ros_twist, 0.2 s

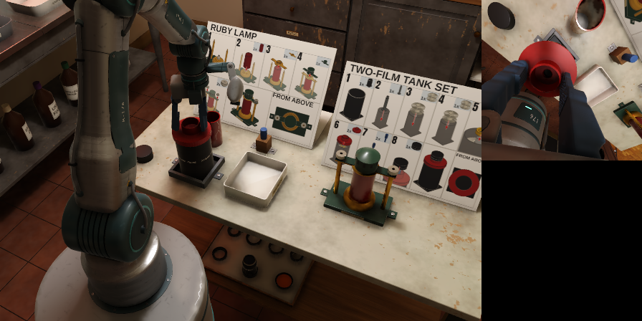R 466 102 170, -1 0 -100, 52 -85 0, 57. Base. Camera -276 -473 945, 61 37 -70, 49 -87 -5

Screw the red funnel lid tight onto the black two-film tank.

twist: {linear: {x: 0.031, y: 0.028, z: -0.002}, angular: {x: 0.01, y: 0.02, z: 1.46}}
gripper: {position: 0.057}
cmd_vel: {linear: {x: 0.000, y: 0.000}, angular: {z: 0.00}}
